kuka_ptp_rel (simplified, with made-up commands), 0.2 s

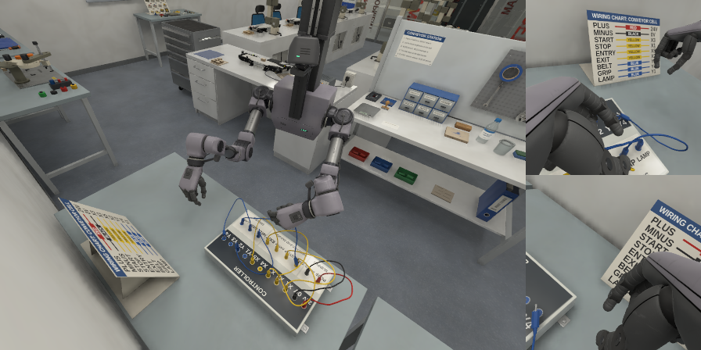R joints 60 -9 74 2 -98 10, 700 -151 214, -3 21 -98, 100 4 -3, 12, tips 15 27 124, 22 65 126, 5 44 74, -11 40 66, -27 38 60. L joints 54 7 84 60 -108 20, 615 136 226, -38 -61 -70, -88 46 7, 12, tips 15 -27 124, 22 -65 125, 5 -43 74, -11 -40 67, -27 -38 54. Torso joints 338. Base. Camera 1153 308 936, -67 -29 -68, -45 89 6

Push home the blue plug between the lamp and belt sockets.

R: PTP_REL {A1 0.03, A2 0.05, A3 -0.04, A4 0.03, A5 0.00, A6 -0.02}
R: GRIP(12.4)
L: PTP_REL {A1 0.01, A2 -0.05, A3 -0.03, A4 -0.04, A5 0.02, A6 -0.01}
L: GRIP(11.8)
L: SET_little({little_x 0.0, little_y 0.0, little_z 1.5})
